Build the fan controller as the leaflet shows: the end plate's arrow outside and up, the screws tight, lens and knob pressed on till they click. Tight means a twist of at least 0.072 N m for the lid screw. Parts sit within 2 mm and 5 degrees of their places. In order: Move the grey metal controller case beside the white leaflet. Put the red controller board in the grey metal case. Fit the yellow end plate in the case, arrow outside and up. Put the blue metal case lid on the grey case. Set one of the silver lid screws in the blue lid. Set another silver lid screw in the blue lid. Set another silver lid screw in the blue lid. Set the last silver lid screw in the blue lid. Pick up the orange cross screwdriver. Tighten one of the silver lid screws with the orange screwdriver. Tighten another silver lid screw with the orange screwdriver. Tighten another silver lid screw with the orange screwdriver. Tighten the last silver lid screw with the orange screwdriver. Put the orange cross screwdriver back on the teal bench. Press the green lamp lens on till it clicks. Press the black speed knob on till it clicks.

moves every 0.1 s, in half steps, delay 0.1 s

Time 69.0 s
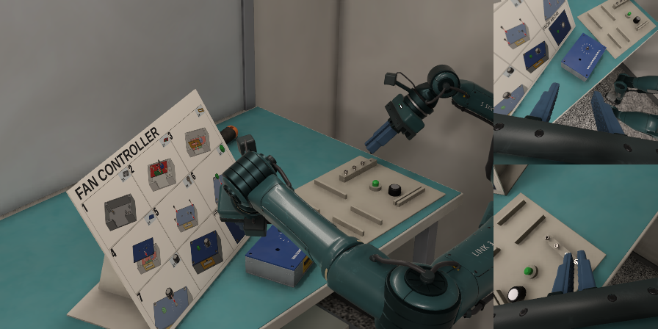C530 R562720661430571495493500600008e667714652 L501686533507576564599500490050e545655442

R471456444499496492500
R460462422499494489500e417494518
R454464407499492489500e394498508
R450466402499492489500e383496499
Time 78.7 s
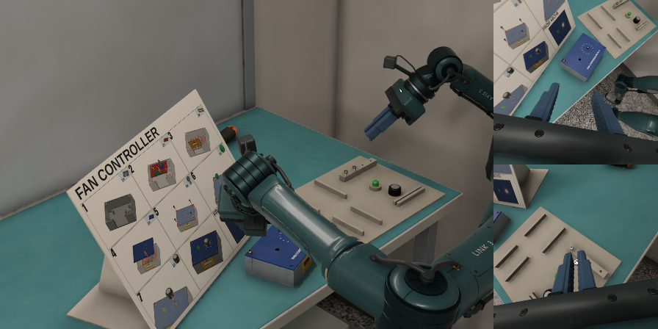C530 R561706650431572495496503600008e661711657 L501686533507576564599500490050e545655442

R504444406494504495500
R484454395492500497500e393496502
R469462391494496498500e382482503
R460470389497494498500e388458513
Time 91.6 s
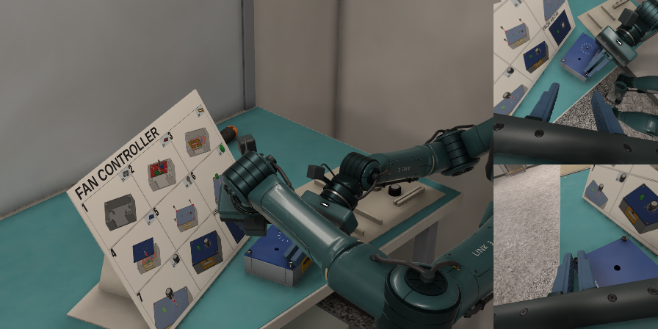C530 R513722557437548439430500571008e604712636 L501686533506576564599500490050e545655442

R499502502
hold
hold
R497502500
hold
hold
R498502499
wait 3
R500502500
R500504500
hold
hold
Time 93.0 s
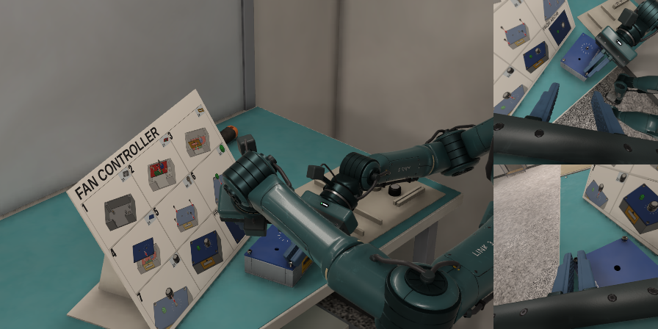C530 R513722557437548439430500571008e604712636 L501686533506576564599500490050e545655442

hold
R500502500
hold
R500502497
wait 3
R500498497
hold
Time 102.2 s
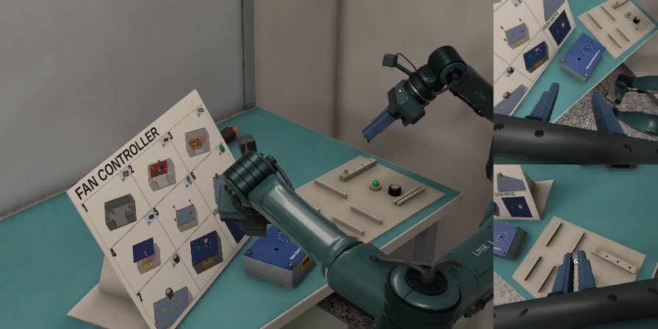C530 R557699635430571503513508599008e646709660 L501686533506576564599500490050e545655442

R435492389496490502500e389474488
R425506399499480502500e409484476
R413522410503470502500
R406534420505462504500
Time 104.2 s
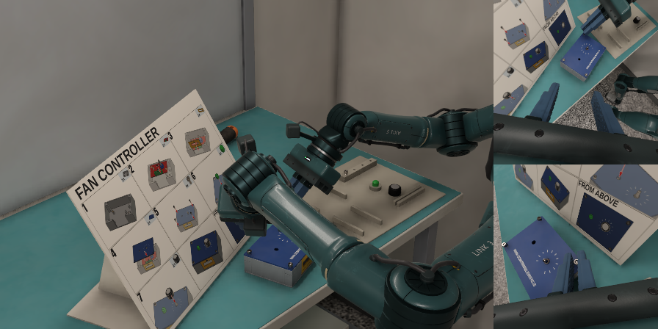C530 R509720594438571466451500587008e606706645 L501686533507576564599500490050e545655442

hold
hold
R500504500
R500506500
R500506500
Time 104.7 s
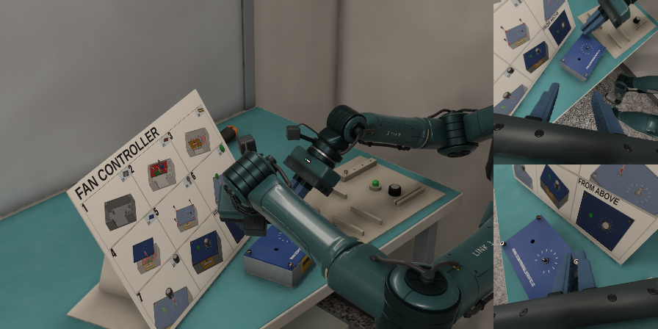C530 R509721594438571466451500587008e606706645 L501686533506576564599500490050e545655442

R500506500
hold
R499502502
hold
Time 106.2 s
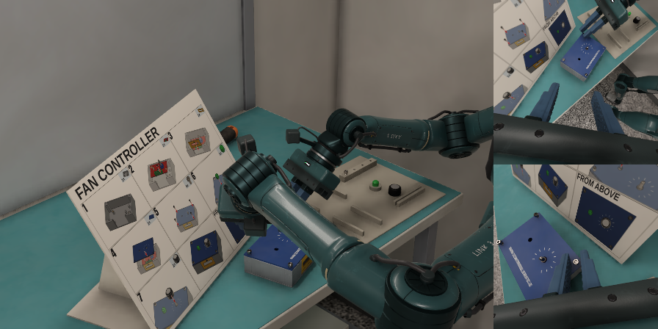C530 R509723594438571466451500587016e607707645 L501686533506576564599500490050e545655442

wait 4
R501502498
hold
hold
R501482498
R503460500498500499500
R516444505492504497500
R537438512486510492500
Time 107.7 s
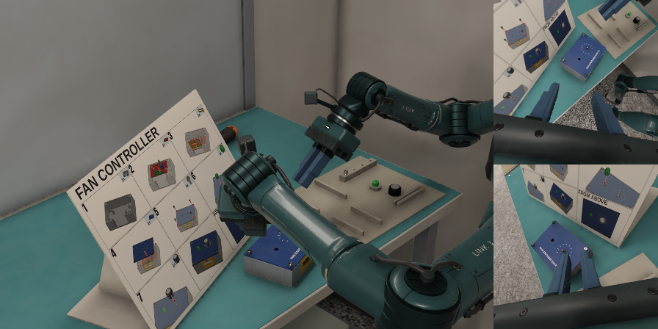C530 R522703597439570462463518591016e610703651 L501686533507576564599500490050e545655442

R581452552480520487500e554496535
R582476570489518488500e575494544
R578496585495516491500
R572514593501514493500
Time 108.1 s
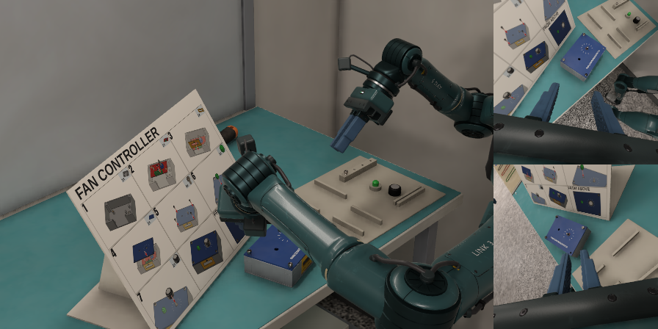C530 R540691608440570461481535592016e622701660 L501686533507576564599500490050e545655442

R559532596511514499500
R545550597520512503500
R526568592528508510500
R511580588536506513500
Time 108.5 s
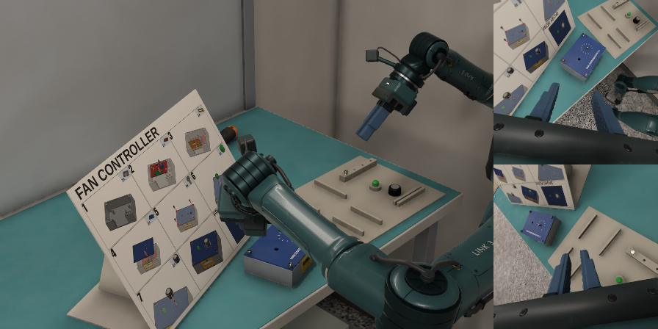C530 R553698629437573472491529595016e647699667 L501686533507576564599500490050e545655442

R500584577536504513500
R493582563530504511500
R488566537516504505500
R486544512507502501500
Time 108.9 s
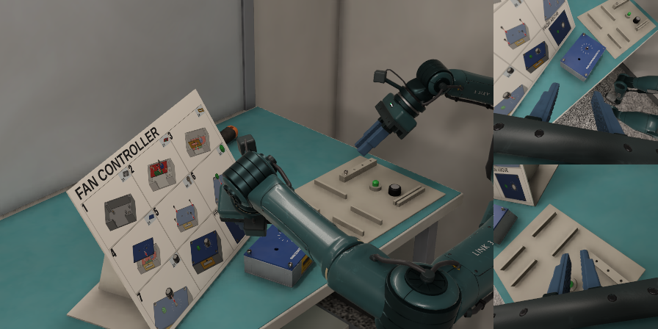C530 R554716646430571492492503600016e663699666 L501686533507576564599500490050e545655442

R490522500
R496506499500500500500
hold
hold
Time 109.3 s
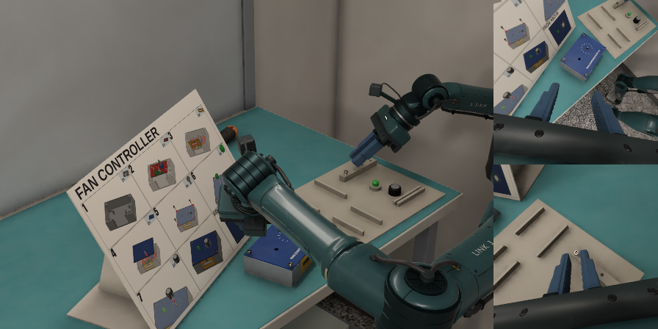C530 R552722648430571495493500600016e663702664 L501686533506576564599500490050e545655442

R483510499
R467520497
R473526496
R487524497
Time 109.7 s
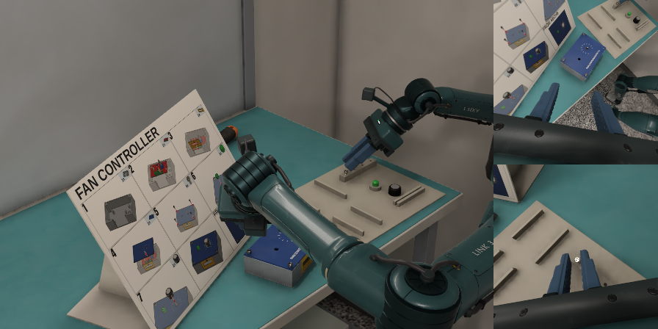C530 R548725647430571495492500600016e659704663 L501686533506576564599500490050e545655442

R496514499
R499506502
hold
hold
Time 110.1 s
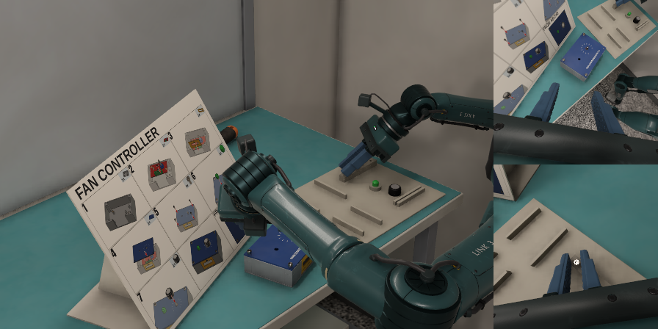C530 R547728647430571495493500600016e658706662 L501686533506576564599500490050e545655442

R500500500500500500484
hold
hold
hold
hold
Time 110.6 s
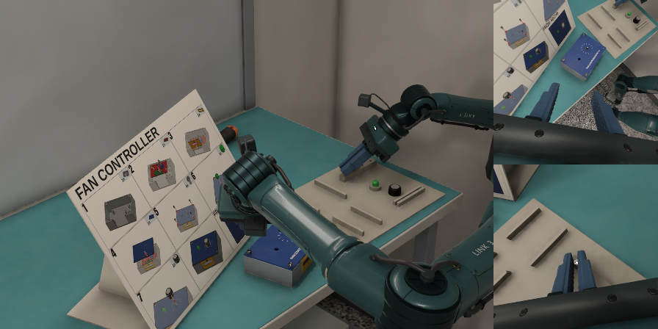C530 R547728647430571495493500600008e658706662 L501686533507576564599500490050e545655442

hold
R500478500
R501456498
R501440498500498500500
R501434496496494502500
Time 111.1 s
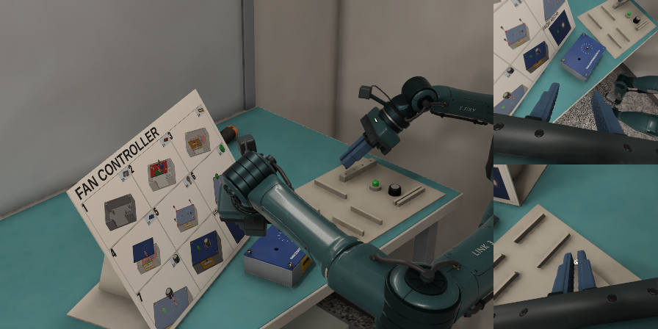C530 R547721647430571495492500600008e656705663 L501686533506576564599500490050e545655442

R504440475486480504500
R508448455477464510500
R507450447473454514500
R505452440473454514500e484510495
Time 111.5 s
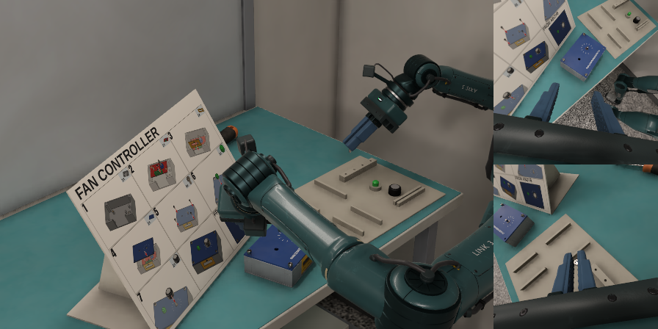C530 R548708640429565473473511596008e656700666 L501686533507576564599500490050e545655442

R486450425477458513500
R466450411484462510500
R448456405492472507500
R441468404502484504500
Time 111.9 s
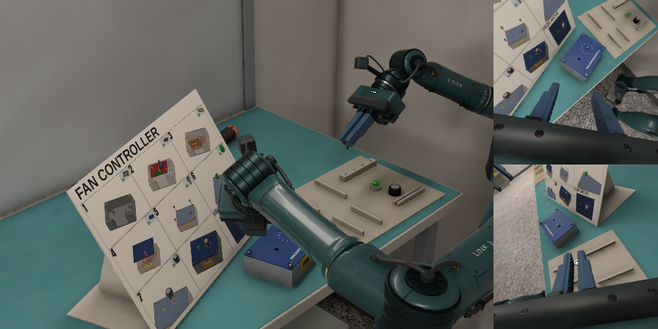C530 R543697623437553443444521581008e645704664 L501686533506577564599500490050e545655442

R444496404510494500500
R451526404517502498500e419512461
R460550406522510495500
R466564409526516493500
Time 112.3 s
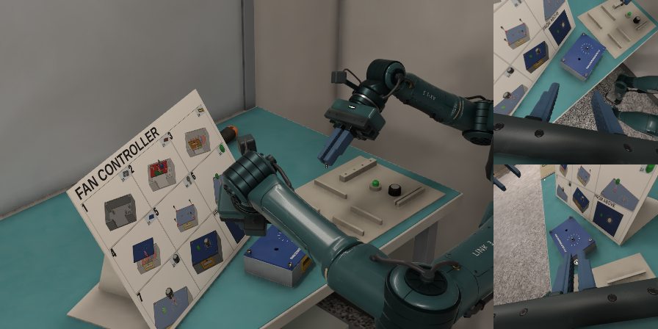C530 R531699601440559446441514580008e624706657 L501686533506577564599500490050e545655442

R469566417525516494500
R473564425522514495500
R483558453515510497500
R494546482
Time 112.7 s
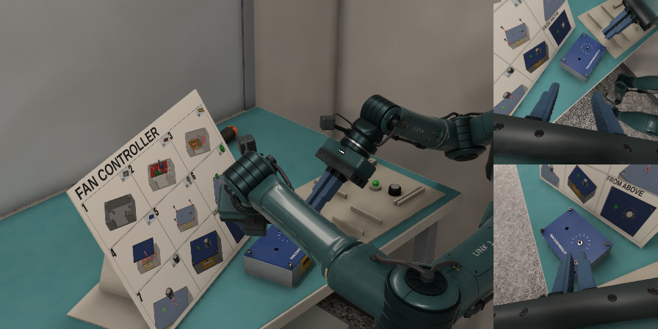C530 R524713583439570464450501587008e611709646 L501686533506577564599500490050e545655442

R500526497
hold
hold
hold
R514502501
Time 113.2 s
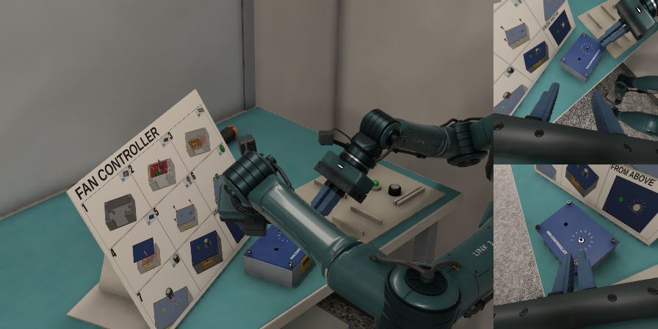C530 R524718583438570465451500587008e611711644 L501686533507576564599500490050e545655442

R526506500
R520512501
R506514502
R500510500
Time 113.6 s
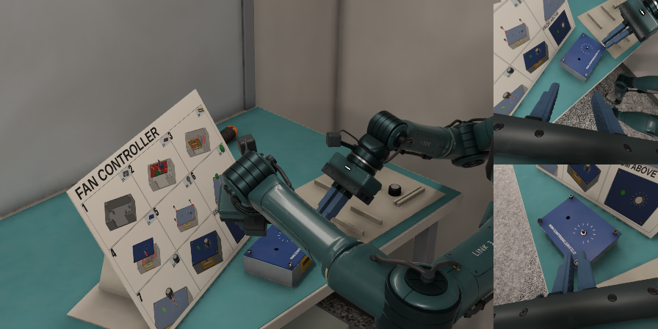C530 R528719583438570465451500587008e614712645 L501686533506576564599500490050e545655442

hold
hold
hold
R500502500
R500504500
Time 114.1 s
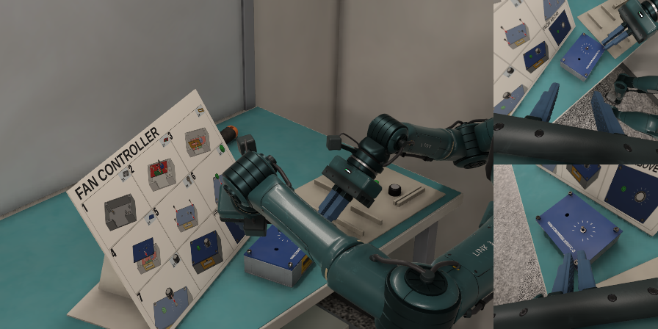C530 R528721583438570465451500587008e614713645 L501686533507576564599500490050e545655442

R500506500
R500506500
hold
hold
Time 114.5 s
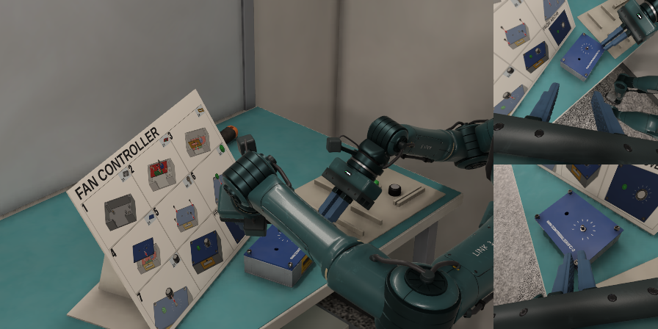C530 R528722583438570465451500587008e615713645 L501686533506576564599500490050e545655442

hold
R500502500
R500504500
R500504500
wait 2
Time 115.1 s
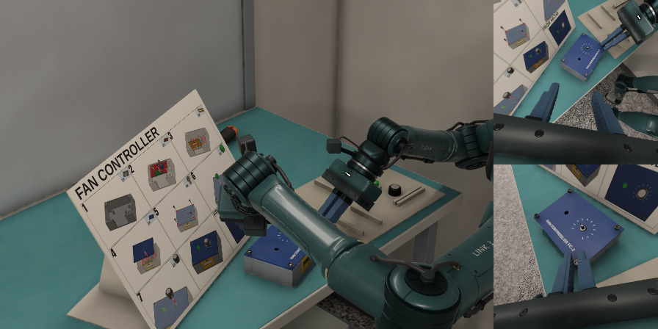C530 R528723583438571465451500587008e615713645 L501686533506576564599500490050e545655442

hold
hold
hold
R500498500
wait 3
R500500500500500500515
R500500500500500500508
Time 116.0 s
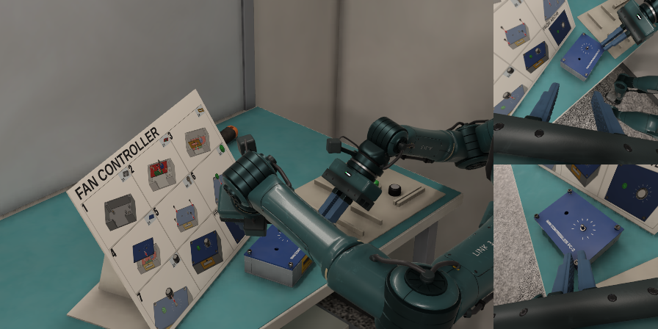C530 R528722583438570465451500587008e615713645 L501686533507576564599500490050e545655442

hold
hold
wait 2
R500478500
R502458507500502497524
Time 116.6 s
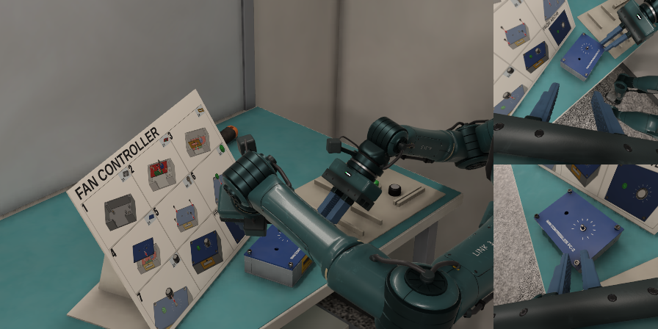C530 R528722583438570465451500587016e615713645 L501686533506576564599500490050e545655442

R515458532495508493500
R531470561489516491500
R544478589484524485500
R550484604481530479500
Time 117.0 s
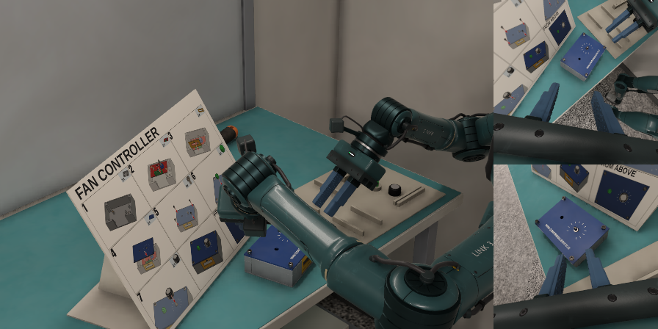C530 R531714590439571466457506590035e617710649 L501686533507576564599500490050e545655442

R552488611479536478500e572490542
R551490610480542477500
R547494599483544476500
R541496586485544478500
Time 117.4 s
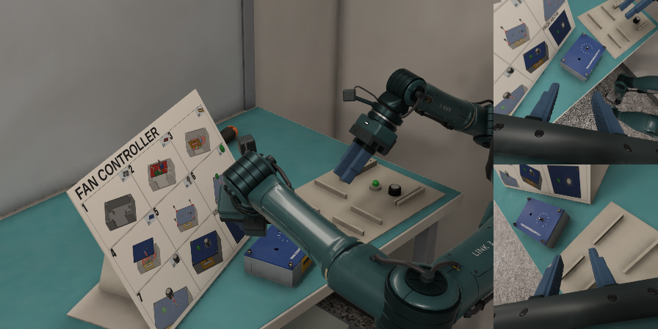C530 R543710613442576471486525596040e632707659 L501686533507576564599500490050e545655442

R536500577486544479500
R531500571489544481500
R531502571491546480500
R532504572491550480500
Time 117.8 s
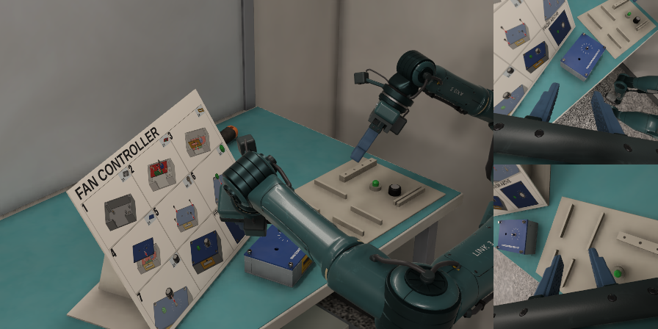C530 R551710631445582482522535591040e641704664 L501686533507576564599500490050e545655442

R531504571489554481500
R532504569491554483500
R530506568492554484500
R530506568494556485500
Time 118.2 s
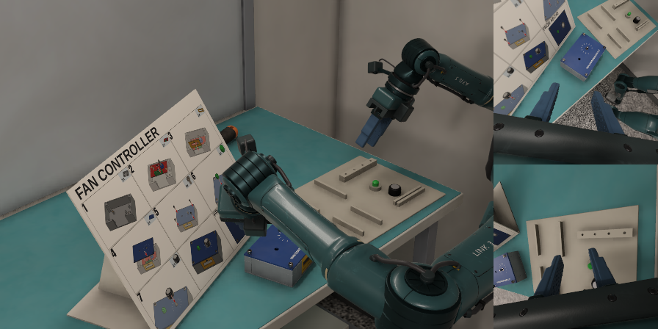C530 R558710647453588496561536571040e646700666 L501686533507576564599500490050e545655442

R532504569493556487500
R534504570493556489500e523480510
R534504570493554489500e529470515
R535504569495554491500
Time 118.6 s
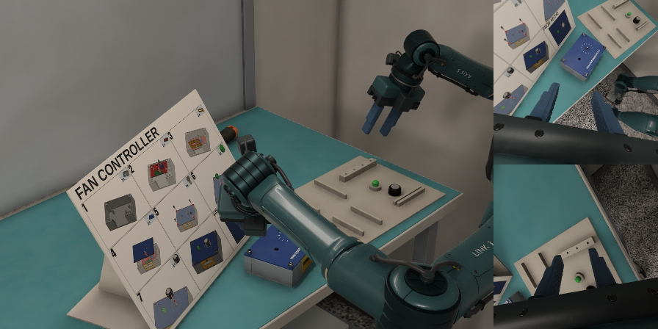C530 R566711662463592509588532536040e651697668 L501686533507576564599500490050e545655442

R529502559495546493500
R522502543495534496500e517482508
R511500524498518499500e512484507
hold
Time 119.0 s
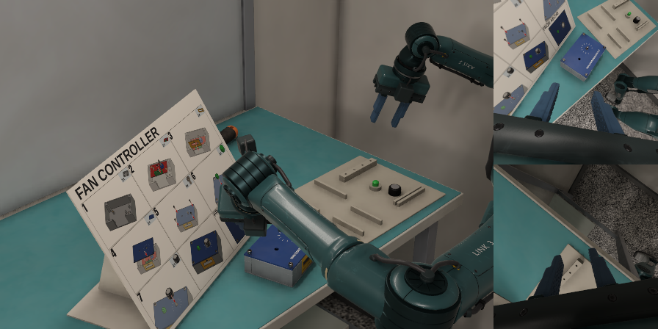C530 R572712675471594516596529502040e656692670 L501686533507576564599500490050e545655442

R500500500
hold
R500498500
R500480500
R500462500e490478510
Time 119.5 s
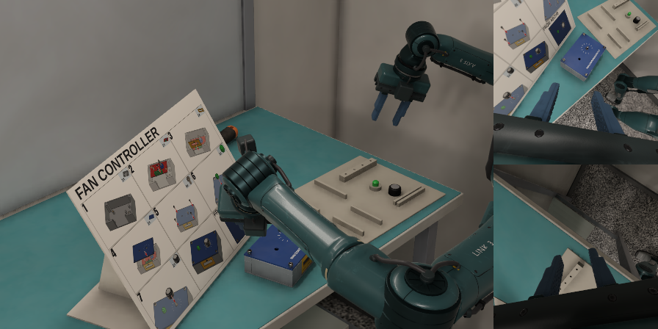C530 R573711676472594517596529500040e656691671 L501686533506576564599500490050e545655442

R498456499e492468514
R500460500e490466513
R500476500e497480508
R500492500e496492502
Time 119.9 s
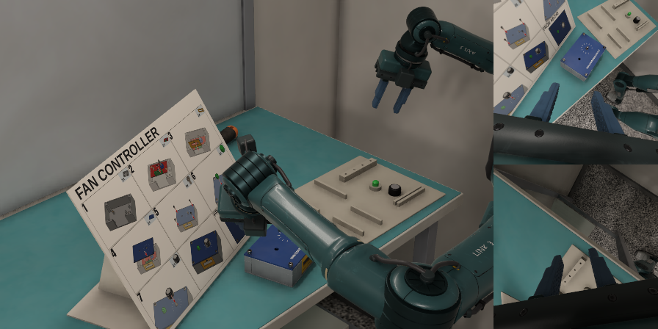C530 R573702676472594517596529500040e654685673 L501686533506576564599500490050e545655442

Re500500500
hold
hold
B508502505
B521505513
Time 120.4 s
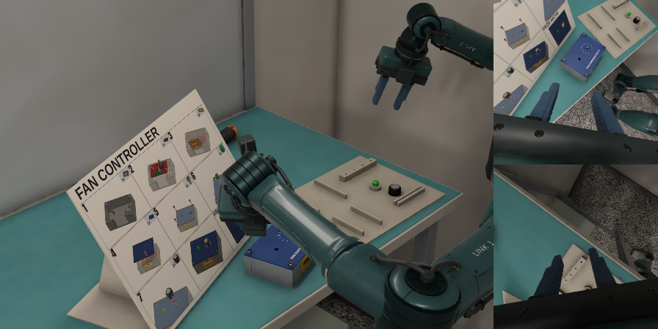C530 R573701676472594517596529500040e654684674 L501686533506576564599500490050e545655442

R494502501500500497500 B536507522
B547509528
B554511532
R500500500 B555512533
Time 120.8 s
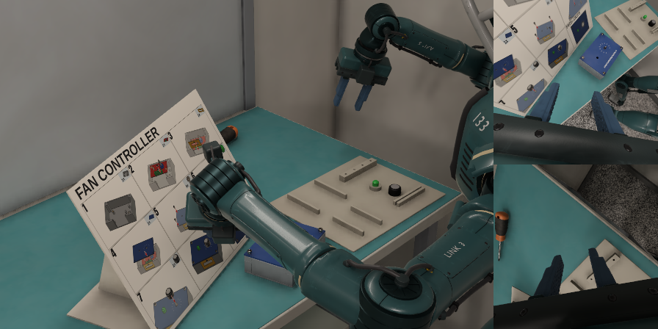C530 R546701675471595515596528507040e632685678 L485686527502577564600500497050e538655440

B551511531
B543509526
B531506519
B516503510
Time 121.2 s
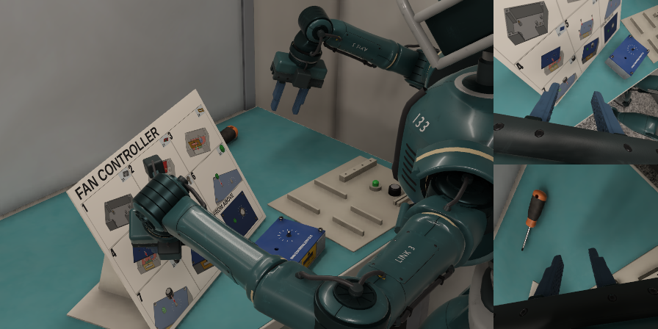C530 R513702672471595512595528515040e596685682 L465686519496576564600500506050e525655436

hold
hold
hold
hold
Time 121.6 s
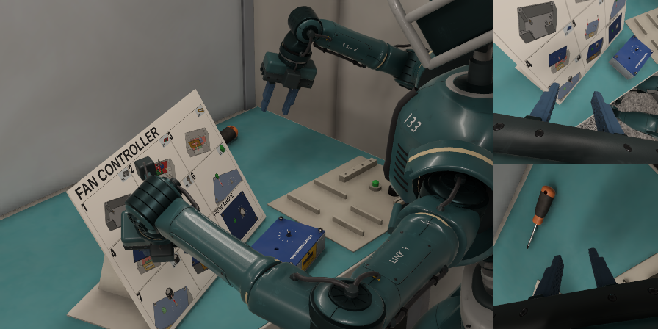C530 R510701671470595512595528516040e590685682 L464686518495576564600500507050e523655435

hold
hold
R490506510492510504500e503494502
R477514520483522505500e505490504
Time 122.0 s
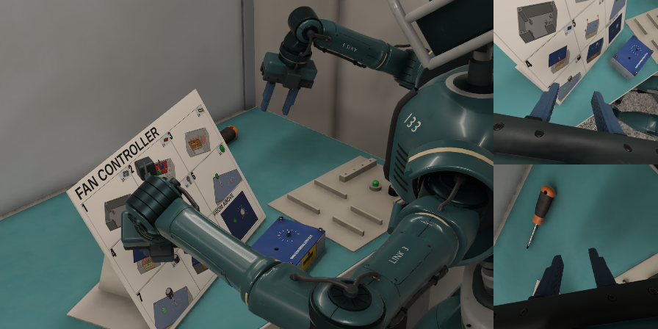C530 R510702671470595511595528515040e590685682 L464686517495576564600500507050e523655435

R462522528479532504500
R450528534476542501500
R438534533478546493500
R434532529482546483500
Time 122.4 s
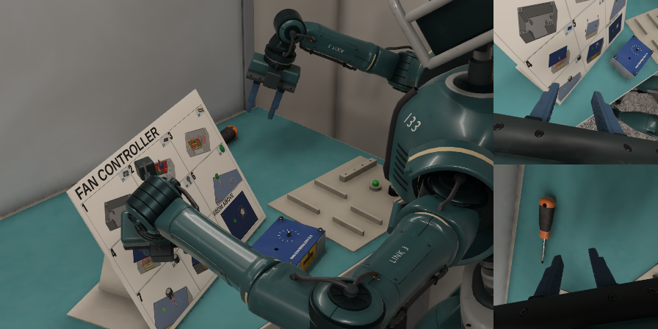C530 R500707678470595504594530484040e586686681 L464686518495576564600500507050e523655435

R427530524487544477500
R424528521490542474500
R431522516494536475500
R439516513497530478500
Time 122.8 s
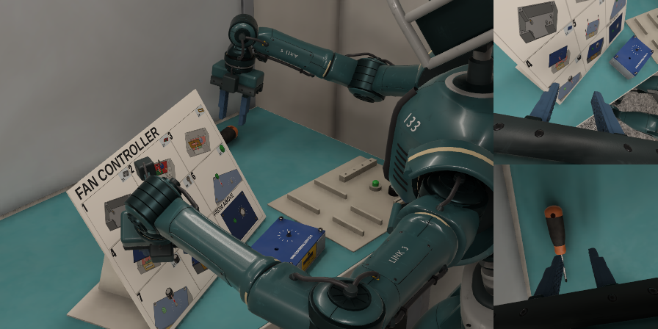C530 R484714684488599500587510451040e563686674 L463686518495577564600500507050e523655435

R447516512499524482500
R467526507502514488500
R488530503501506496500
R498520503
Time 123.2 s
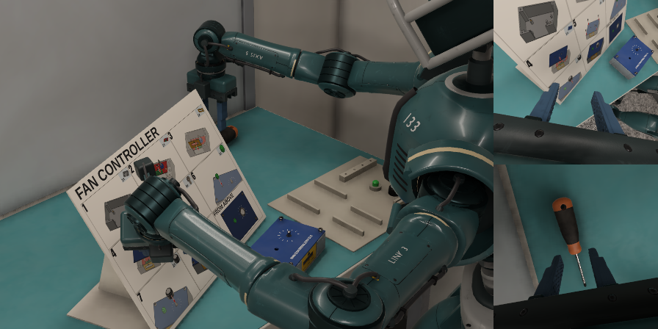C530 R475719686500600500579500438040e546678664 L463686517495576564600500507050e523655435

hold
hold
hold
R499518502
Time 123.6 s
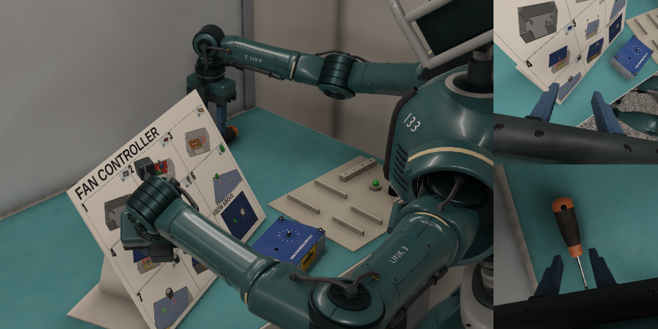C530 R475720686500600500578500438040e545679663 L463686517495576564600500507050e523655435

R499536504500498500500
R499542504500496500500
R499540502
R500536500
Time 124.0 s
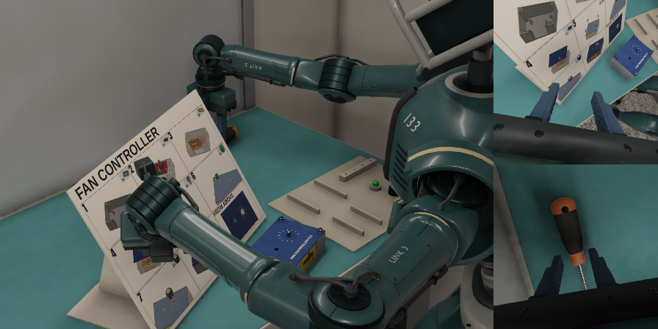C530 R475728687500600500580500439040e545681662 L463686518495576564600500507050e523655435

R500526500
R500514500
hold
hold
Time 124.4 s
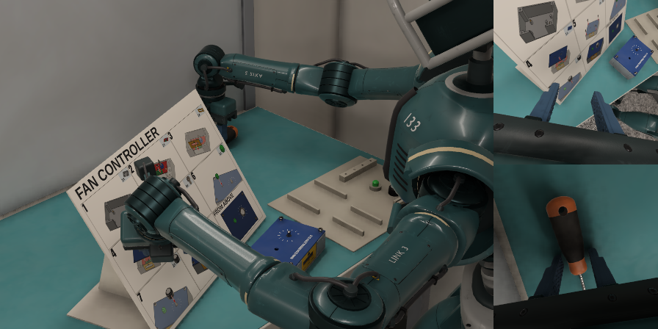C530 R475732687500600500580500439040e545683661 L463686518495576564600500507050e523655435

hold
hold
R500500500500500500460
hold
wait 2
